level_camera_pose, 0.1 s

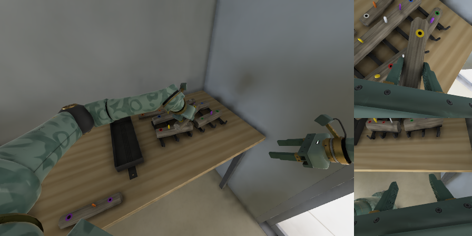R 357 383 269, -46 71 53, 75 0 66, 66. L 51 397 466, 34 80 50, 82 0 -57, 39. Base. Head 20 41. Camera 576, 0 66 75, 100 0 0
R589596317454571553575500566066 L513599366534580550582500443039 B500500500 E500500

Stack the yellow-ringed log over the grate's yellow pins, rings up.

L513599371525580555591500458029 E499500
